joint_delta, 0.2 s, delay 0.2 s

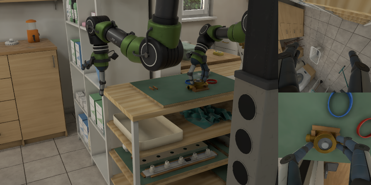R joints -1 24 58 37 -95 71, 583 -145 921, 1 -1 -100, 32 -95 1, 60, tips 0 -39 145, 12 39 147, -12 39 147. L joints 21 2 103 -1 -110 -2, 515 385 1010, 53 19 -83, -78 -26 -56, 126, tips 0 75 145, 12 -74 147, -12 -74 147. Torso joints 814. Base. Camera -649 565 1360, 90 -29 -34, -32 -95 -3

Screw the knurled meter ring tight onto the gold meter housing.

R491552416449409330501i500500500m500500500 L500499501500500500500 B500500500
